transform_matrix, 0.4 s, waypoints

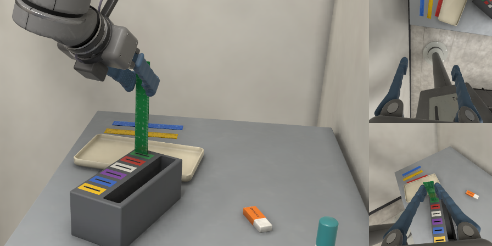R 521 -311 206, 55 58 -60, 72 -69 0, 24. L 339 23 326, 0 0 -100, -40 -91 0, 124. Camera 344 -1125 469, 28 89 -37, 96 -28 4
right matrix: 0.415 0.723 0.552 0.521 0.430 -0.691 0.581 -0.311 0.802 -0.004 -0.598 0.206; gripper: 0.024
left matrix: 0.914 -0.405 -0.001 0.339 -0.405 -0.914 -0.001 0.023 -0.001 0.002 -1.000 0.326; gripper: 0.124

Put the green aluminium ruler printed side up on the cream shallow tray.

right matrix: 0.761 0.538 0.362 0.537 0.301 -0.787 0.538 -0.285 0.575 -0.300 -0.761 0.224; gripper: 0.000
left matrix: 0.915 -0.405 -0.001 0.339 -0.405 -0.915 -0.001 0.023 0.000 0.002 -1.000 0.326
